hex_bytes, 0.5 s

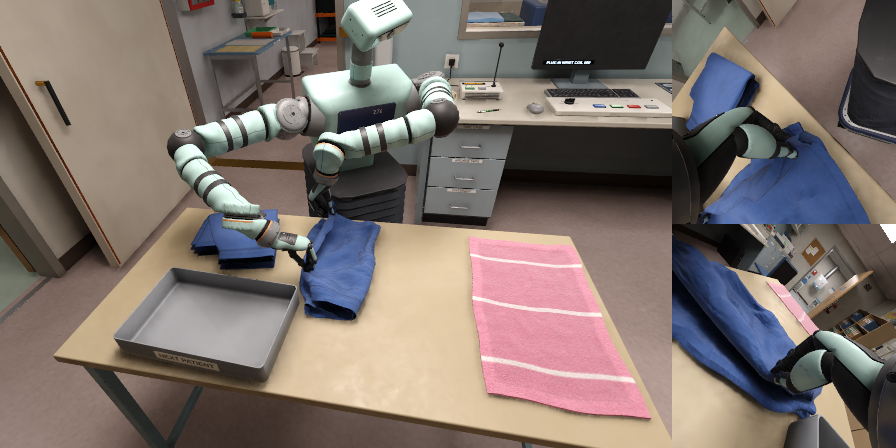R -99 604 639, 20 98 -2, 97 -20 -12, 0, tips 10 34 104, 18 39 104, 4 42 105. L -47 597 849, 40 91 -6, 90 -41 -15, 0, tips 13 -35 106, 18 -46 107, 4 -45 105. Base. Camera 653, -3 60 80, 100 5 0

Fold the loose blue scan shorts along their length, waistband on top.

7A794183F7FF83376AFFF8008008008008008008008008007BF8C685780A83B76CFFF8008008008008008008008008007CF81F779
